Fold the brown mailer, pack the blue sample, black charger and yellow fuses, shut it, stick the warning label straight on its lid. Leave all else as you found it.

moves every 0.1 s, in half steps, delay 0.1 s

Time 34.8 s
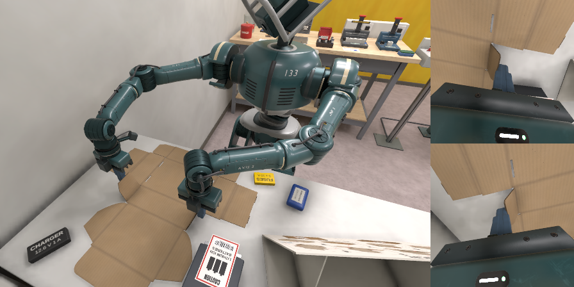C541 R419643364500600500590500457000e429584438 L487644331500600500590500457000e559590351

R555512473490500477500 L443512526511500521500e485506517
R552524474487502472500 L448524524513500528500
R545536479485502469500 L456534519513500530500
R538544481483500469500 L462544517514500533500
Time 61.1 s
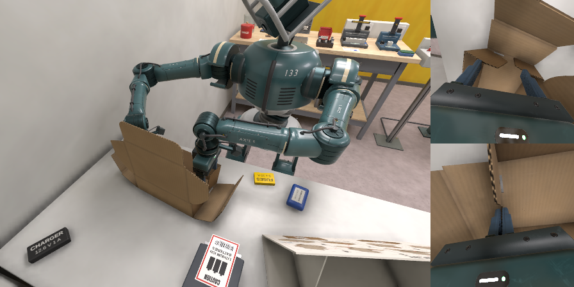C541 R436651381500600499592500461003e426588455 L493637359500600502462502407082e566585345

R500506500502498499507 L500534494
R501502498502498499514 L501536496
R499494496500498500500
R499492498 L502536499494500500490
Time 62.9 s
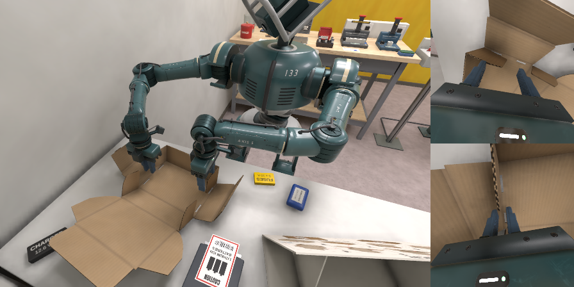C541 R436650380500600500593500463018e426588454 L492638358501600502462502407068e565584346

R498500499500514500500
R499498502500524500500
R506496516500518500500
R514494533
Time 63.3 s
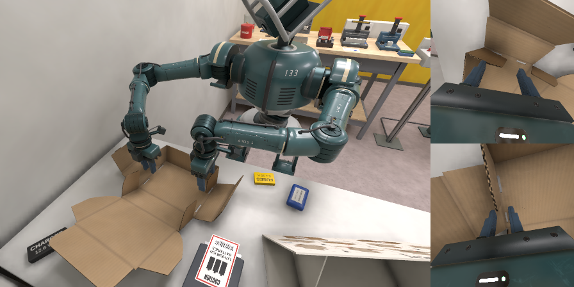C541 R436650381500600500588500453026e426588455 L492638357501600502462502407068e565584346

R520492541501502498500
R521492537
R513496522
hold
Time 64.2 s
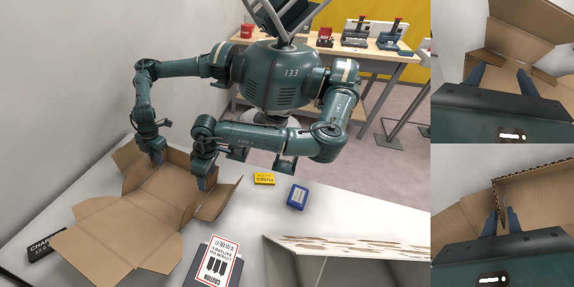C541 R440648390500600500587500451022e425587463 L492638357501600502462502407067e565584346

hold
R499500498500500500496
hold
R499502498502500501496
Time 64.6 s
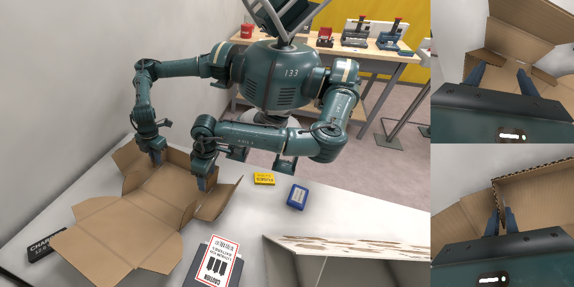C541 R440648389500600500587500451014e425587463 L492638357501600502462502407068e565584346

hold
R498502499500500500497
hold
R500500500501500498497
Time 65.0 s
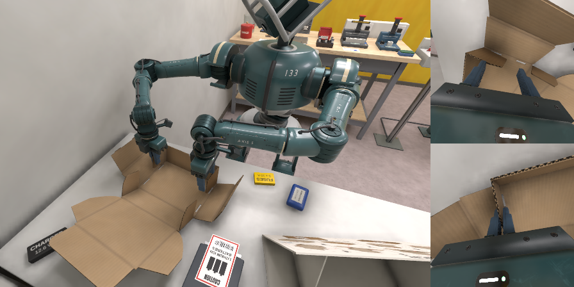C541 R440648389500600500587500451004e425587463 L492638357501600502463502407068e565584346

hold
hold
R496502501
hold
R496500501500498500506
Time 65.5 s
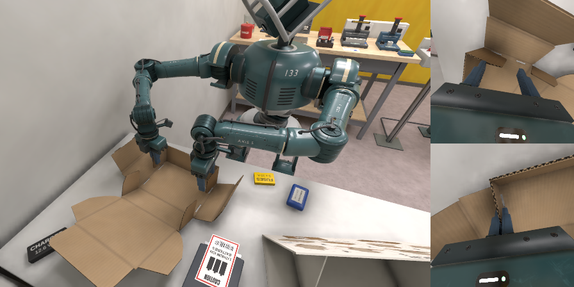C541 R441648389500600500587500451002e425587463 L492638357501600502463502407067e565584346

hold
hold
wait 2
L503506505
L503484505493502502500
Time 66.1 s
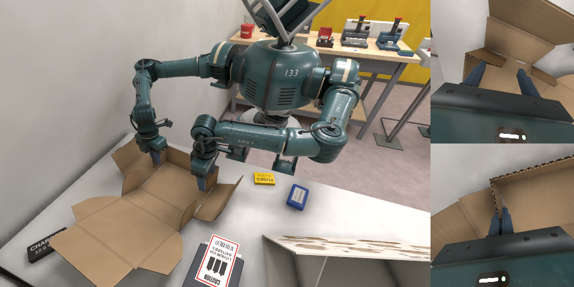C541 R441648389500600500587500451003e425587463 L492638357501600502463502407068e565584346

L502472501481506509500
L503472497469512515500
R502502501502500501500 L503482495462516517500
L503486495464516517500
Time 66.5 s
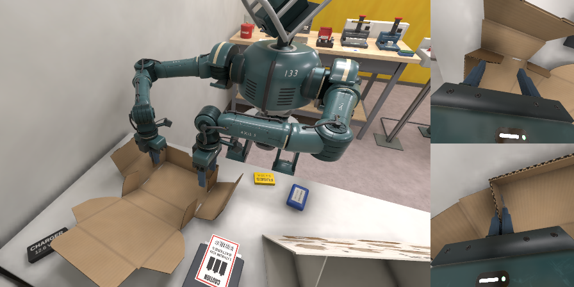C541 R440648389500600499587500451003e425587463 L492633358495599490458489410068e567581344

L503504497479510511500
R500504500502500501526 L501524498
L500528500
L499518502
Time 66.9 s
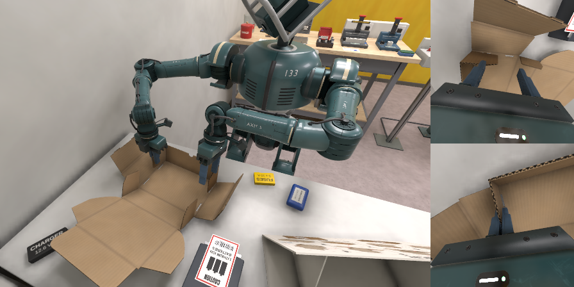C541 R440648389500600500587500452003e425587463 L493634357486596474453470417068e570579343

L500518500
R497500495501500498500
R483496471507500496500
R468490442515500491500
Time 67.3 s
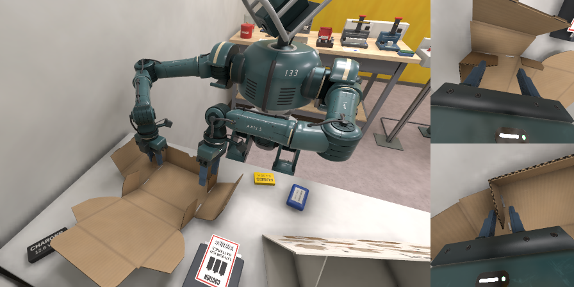C541 R440648389500600500587500451029e425587462 L493634357486596475453471417067e570580343

R461488428517500490500e510498406 L496520493
R461486428517500490500e518496401 L492526483
R459486427517500490500e526492393 L489528480
R460488432517500492500e534494393 L490530483
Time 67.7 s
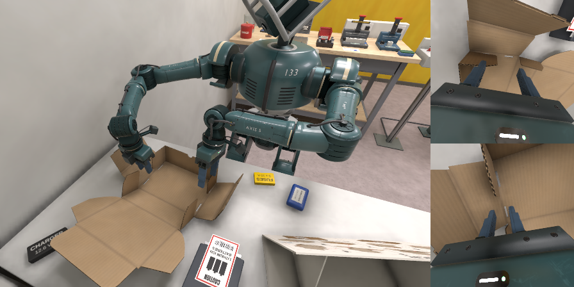C541 R433645375507599512587500451029e428587444 L492635355486596475453471416067e570580343

R469490446514500495500 L494526490
R480492466509500496500
R490498485
hold
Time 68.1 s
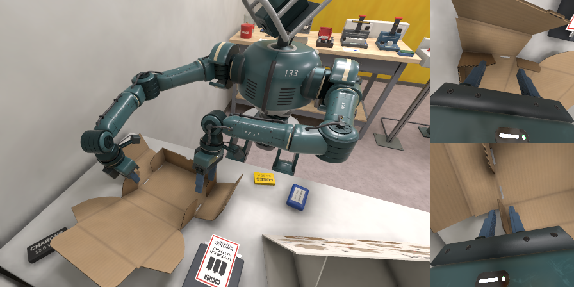C541 R427643364513597523587500451029e435586425 L490637352486596475453471416067e569581343

hold
hold
R498502499 L501520504496500501500
L501522504493500502500
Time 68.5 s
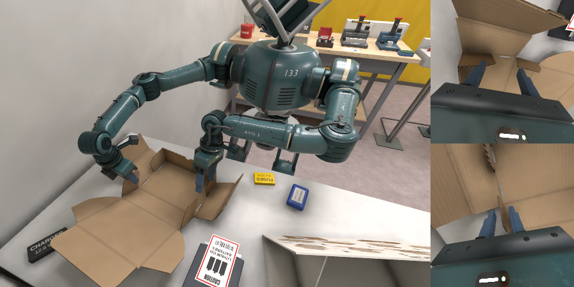C541 R426643364513597523587500451029e435586424 L490637352486596474453471416067e569581343

R496502499500500500496 L501524504
hold
R498502499500500500496
L501524504498500499500
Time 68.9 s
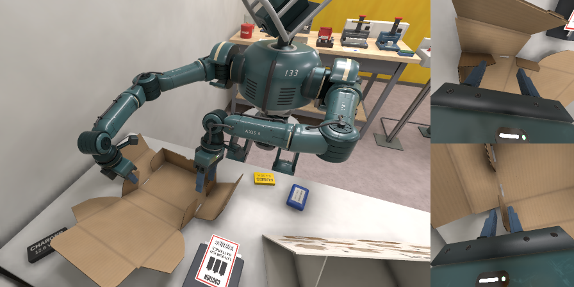C541 R426643364512597523587500451021e435586424 L490637352484595472454468417067e569581343

R498500499500500500496
hold
R498502499500500500496
hold
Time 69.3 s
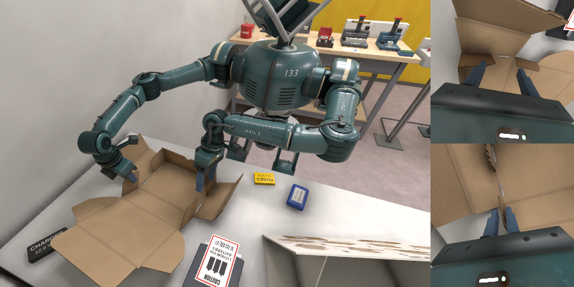C541 R426643364512597523587500451013e435586424 L490637352484595472454468417067e569581343

R500502500500500500497
hold
R499502498501500498497
hold
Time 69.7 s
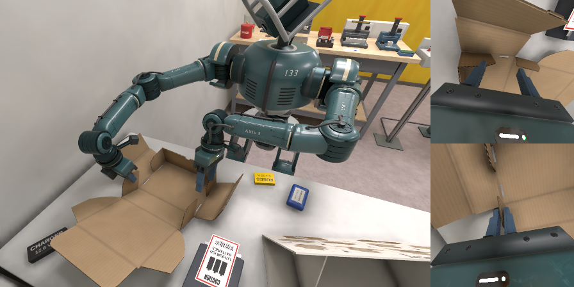C541 R426643364512597522587500451006e435586425 L490637352484595472454468417067e569581343

R496502499500500500497
hold
hold
hold
R497506505489504510500
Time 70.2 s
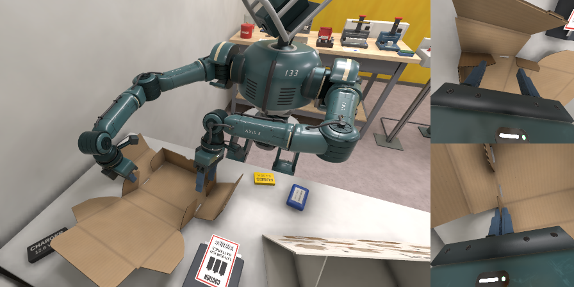C541 R427643363513596523588499453002e435586424 L490637352484595472454467417067e569581343

R499510512477504517506
R500512515468504519500
R500514515468504519500
R500516515468504519500
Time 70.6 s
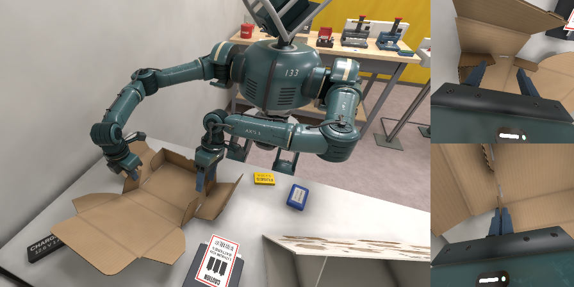C541 R428643366505600508588500453002e430586436 L490637352484594472454467417066e569581343

R500516515468502519500
R501518513469502517500
R502520515473502516500
R507524520485502509500
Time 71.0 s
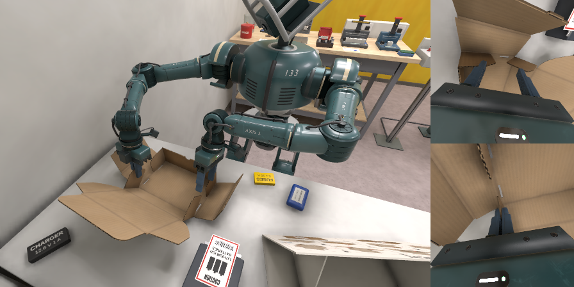C541 R429643369492598484588500452003e426587452 L490637352484594472454467417066e569581343

R511532528498502501500
R514538533
R514542533505502497500
R513546530
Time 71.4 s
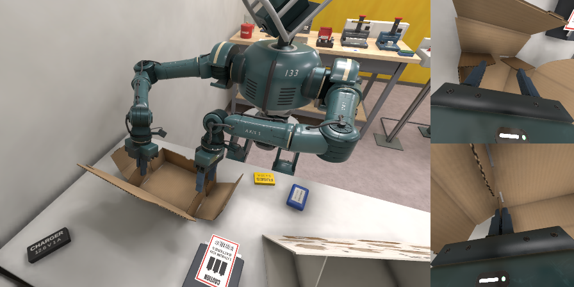C541 R432646373486596475588500452003e425588460 L490637352484595472454467417066e569581343

R510546525
R506536518
R501526511
hold
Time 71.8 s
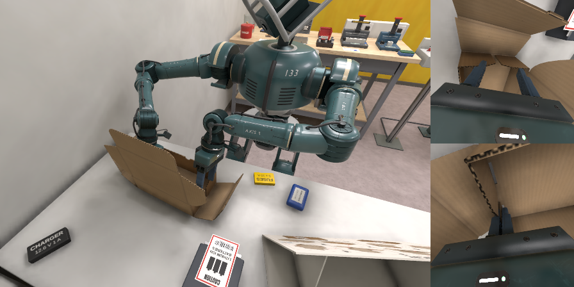C541 R434651377486596475588500452003e426589463 L490637352484595472454467417066e569581343

hold
hold
L499528502510500492500
L498530499522500487500
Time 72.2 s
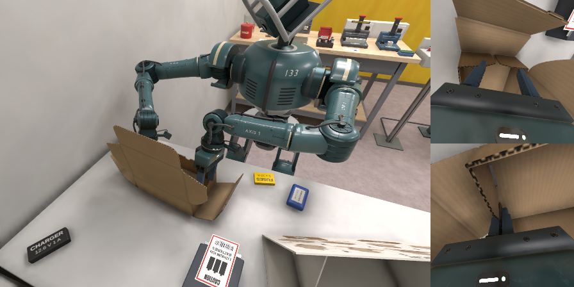C541 R434652377486596476588500452003e426589463 L490637352484595472454467417066e569581343

L498530499527500484500
L498530501525500484500e480514511
L498528501525500484500
L498526501524500486500
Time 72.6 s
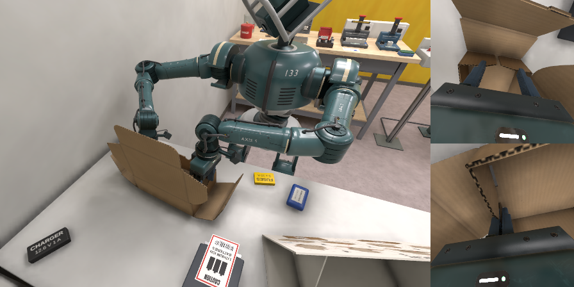C541 R434652377487596476588500452003e426589463 L490639352494599489452488413067e567583345

L498522501515500491500
R498510501505502497510
R496506501505502497507
R497498497502500499510 L499522498502500499495
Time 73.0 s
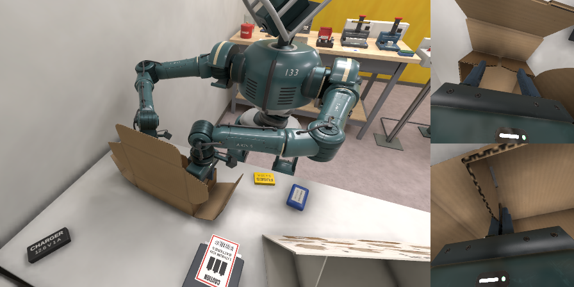C541 R434653378487596477587500452008e426589463 L490639352500600500451500413068e564584347

R499494498
R499494498
hold
hold
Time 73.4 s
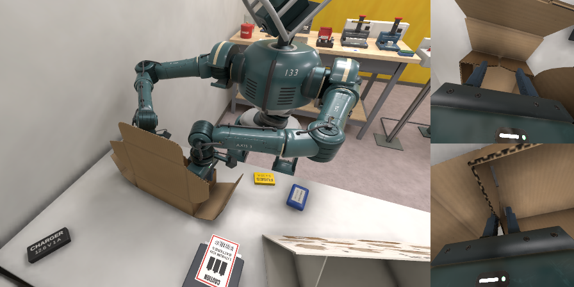C541 R434652378487597477588500452018e426589463 L489640352500600499452499413062e564584347

hold
hold
R501460502498500499500 L501522498
R504418507498500501482e497470518 L502524501
R504400509495500503500
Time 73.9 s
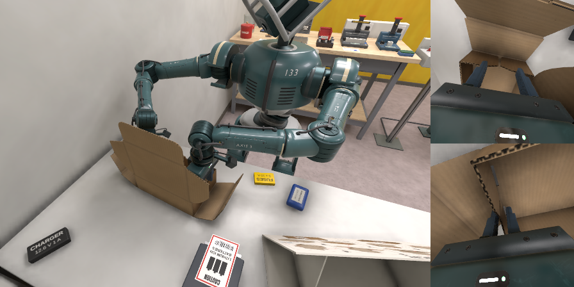C541 R434648378487596477587500452018e425588464 L489640352500600499452499413062e564584347

R502404509493500504500
R492408516493500504500
R477416525493500504500
R453438537491500504500
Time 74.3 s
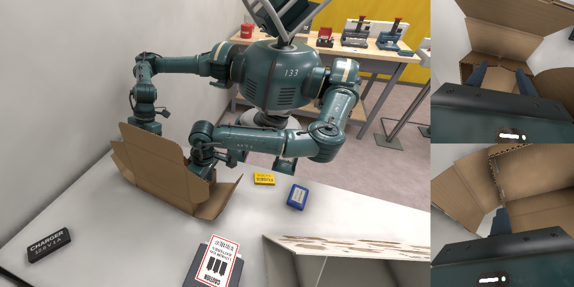C541 R434627381484595472587500452000e425582469 L489640352499600499452499413062e564585346

R430466546490500506500
R412488545490500506500
R405502539492500506500
R403516530492502506500
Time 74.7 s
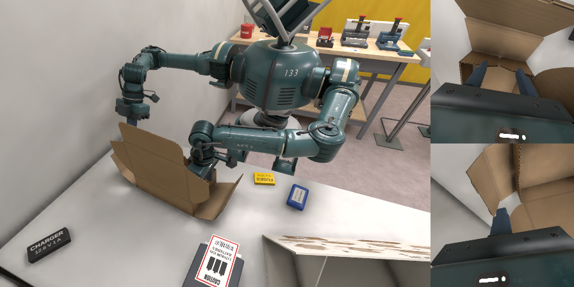C541 R421617390481592465588500452000e428580483 L489640352499600499452499413062e564585346

R409530522491502504500
R430558515491500504500
R456582509492500506500
R478596505495500505500
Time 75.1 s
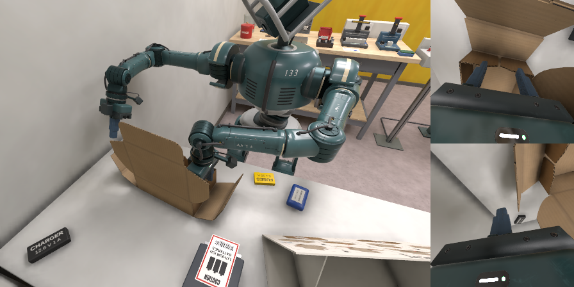C541 R403624395478588459587499451000e431580491 L489640352499600499452499413062e564585346

R497594497
R524554486498500501500
R549508470500500500510
R562484462500500500506
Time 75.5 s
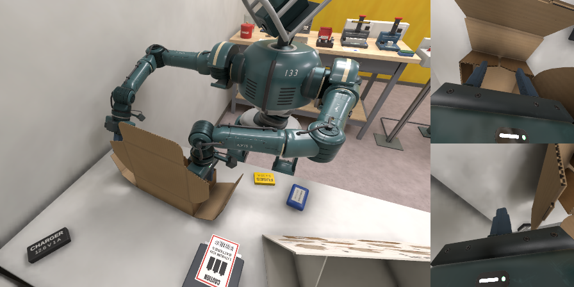C541 R402641395476587456587500451000e431581492 L489640352499600499452499413062e564585346

R560478462500500500511
R557470465
R552464468500500500516
R552464466e490494468 Le500512500
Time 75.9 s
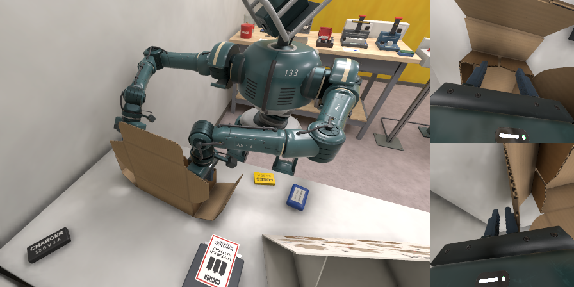C541 R415635388475586456587500451014e429582487 L489640352499600499452499413062e564585346

R555472465501500498519
R557484463
R559502466502500499520
R549514472
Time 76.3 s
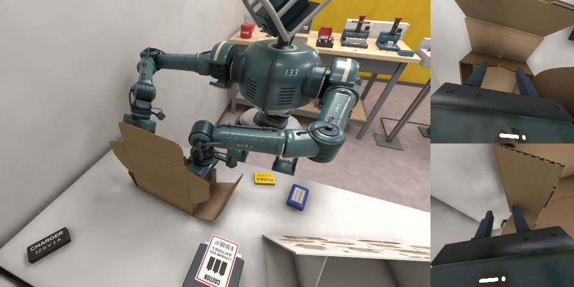C541 R427629381475586456587500451041e427582479 L489640352499600499452499413062e564585346

R540524475500500500518
R532540480
R527552482
R518558486501498498495
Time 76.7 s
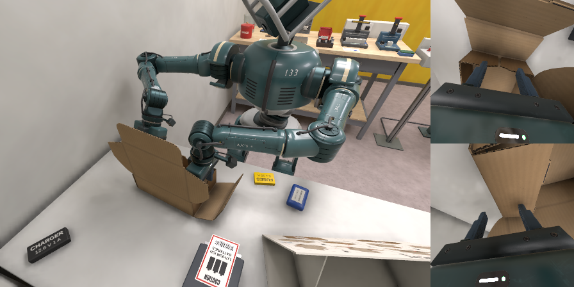C541 R436633376475586457587501451068e426584471 L489640352499600499452499413062e564585346

R508558492501498498480
R496554501
R488546505500500500479
R486540507
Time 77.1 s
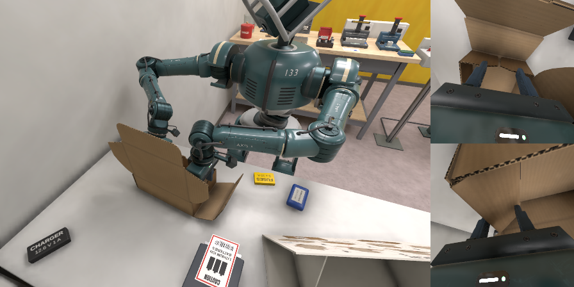C541 R438644375475586456587500451049e426587469 L489640352499600499452499413063e564585346

R485532509502500499480
R483526508 L502526501
R483520508502500501490
R481522509502502501490
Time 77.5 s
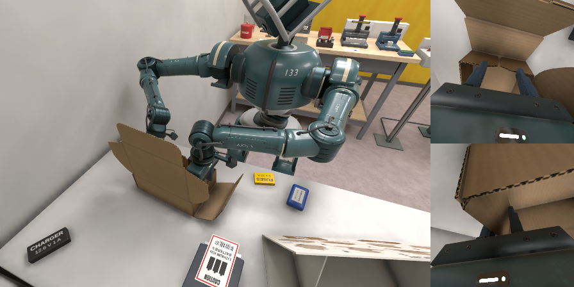C541 R436649376476586456588500452024e426588471 L489640352499600499452499413063e564585346

R481524509502502499490
R483522508502502499491
hold
hold
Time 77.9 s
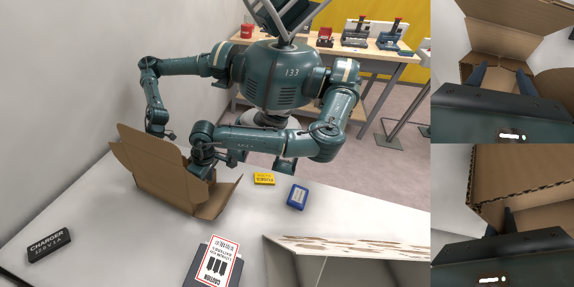C541 R434650377476586455588499452011e426588472 L489640352499600499451499413063e564585346

R488520505
R490532506504502501497
R490544506
R490554506
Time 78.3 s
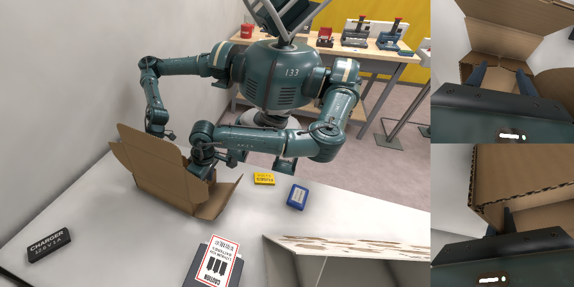C541 R434650377476585454588499452010e426588473 L489640352498600499451498413063e564585346

R492556506
R492560506
R492564506
R492564506
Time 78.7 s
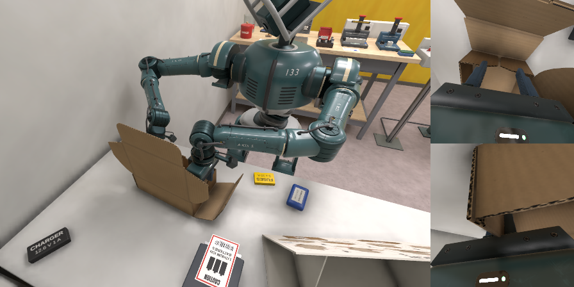C541 R434652377475585454588500452009e426589472 L489640352498600499451498413063e564585347

hold
hold
R491560504
hold
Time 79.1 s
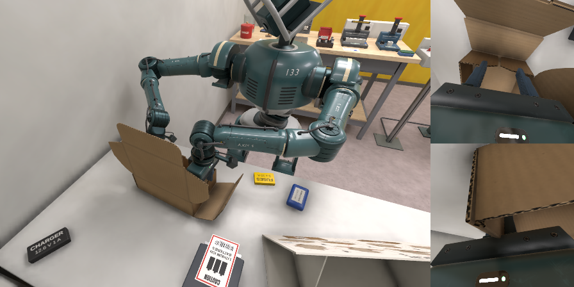C541 R434653377475586455588500452009e426589472 L489640352498600499451498413063e564585347

hold
hold
hold
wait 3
R495508497501500498500
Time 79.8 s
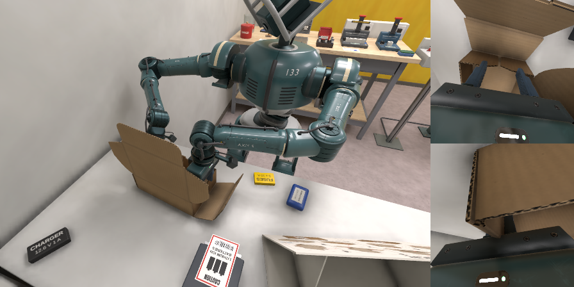C541 R434653377476586456588500452009e426589472 L489640352498600499451498413063e564585347

hold
hold
hold
R499504498500500500500
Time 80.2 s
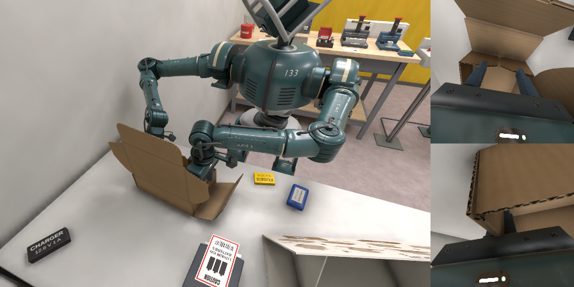C541 R434653378477588458588500453009e426589471 L489640352499600499452499413063e564585346

hold
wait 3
R499502498500500500500
hold
hold
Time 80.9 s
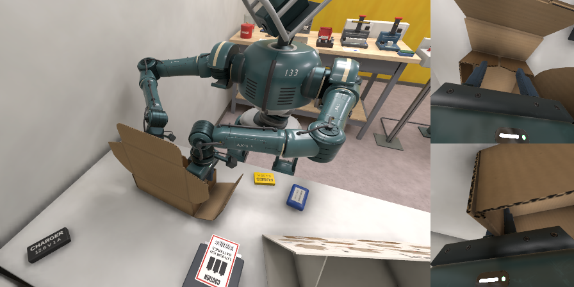C541 R434653378478589459588500453009e426589471 L489640352499600499452499413063e564585346

hold
R499502498500500500504
hold
hold
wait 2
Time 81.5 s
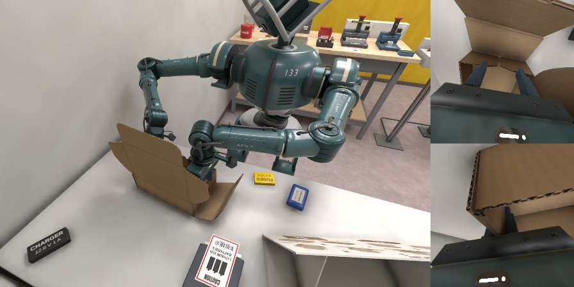C541 R435653378478589459588500453013e426589471 L489640352499600499452499413063e564585346

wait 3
R492514498493504504503
R488522499493506504500
R489510503498504501500
R491496504499502502491
